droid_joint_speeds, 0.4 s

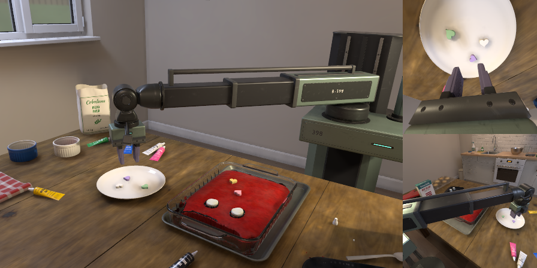R joints 41 185 185 0 -90 -96, 632 -504 81, 0 0 -100, 82 -57 -1, 33. Torso joints 554. Camera 1282 133 495, -80 -48 -35, -52 85 3

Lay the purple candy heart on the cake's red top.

[0.01, 0.009, 0.009, 0.00, 0.00, -0.01, 0.65, 0.000]
